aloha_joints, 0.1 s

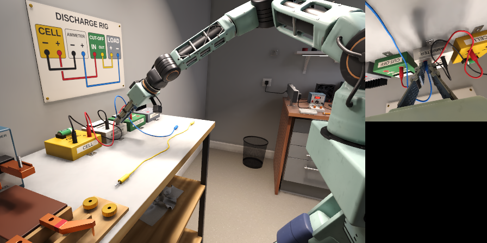R joints -121 -63 -123 99 -120 24 73, 711 -182 73, 71 -4 -70, 6 100 -1, 11. Torso joints 352. Base. Camera 251 452 298, 30 -91 -30, -95 -32 2
[-2.120, -1.106, -2.151, 1.733, -2.089, 0.422, 1.279, 0.08, 0.352, 0.000, 0.000, 0.000]

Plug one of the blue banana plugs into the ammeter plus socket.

[-2.122, -1.092, -2.154, 1.734, -2.060, 0.418, 1.262, 0.00, 0.351, 0.000, 0.000, 0.000]
